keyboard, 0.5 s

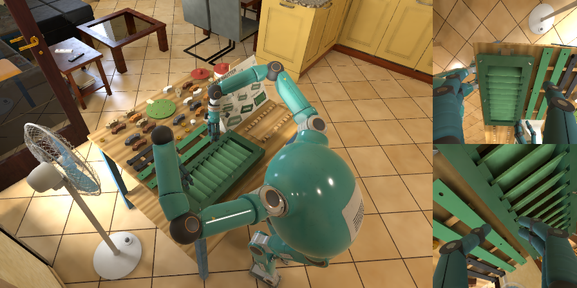R -24 1009 967, -7 94 -32, 33 -28 -90, 46, tips 0 -32 145, 12 31 147, -12 31 147. L -161 878 637, 7 99 7, -75 1 66, 126, tips 0 75 145, 12 -74 147, -12 -74 147. Base. Camera 1122, 0 74 67, 100 0 0

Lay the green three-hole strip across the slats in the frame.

R> a64 f5 s18 i11 q18
